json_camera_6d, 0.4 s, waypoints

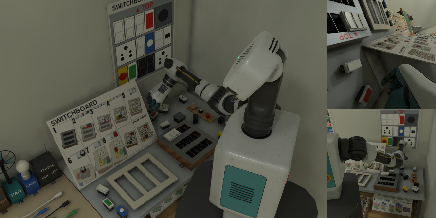R -42 -8 1568, -35 57 74, -52 54 -66, 35, tips 15 12 124, 15 81 125, 6 44 74, -10 40 66, -21 39 60. Base. Camera 1051, 0 -78 -63
{"arm": {"position": [-0.042, -0.008, 1.568], "rotation": [0.780, 0.617, -0.104, -0.518, 0.544, -0.660], "gripper": 0.035, "thumb": [0.015, 0.012, 0.124], "index": [0.015, 0.081, 0.125], "middle": [0.006, 0.044, 0.074], "ring": [-0.010, 0.040, 0.066], "little": [-0.021, 0.039, 0.060]}, "base": [0.000, 0.000, 0.000]}

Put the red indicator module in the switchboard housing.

{"arm": {"position": [-0.048, 0.022, 1.591], "rotation": [0.777, 0.628, -0.052, -0.488, 0.548, -0.679], "gripper": 0.035, "thumb": [0.015, 0.012, 0.125], "index": [0.015, 0.082, 0.125], "middle": [0.006, 0.044, 0.074], "ring": [-0.010, 0.040, 0.066], "little": [-0.021, 0.039, 0.060]}, "base": [0.000, 0.000, 0.001]}
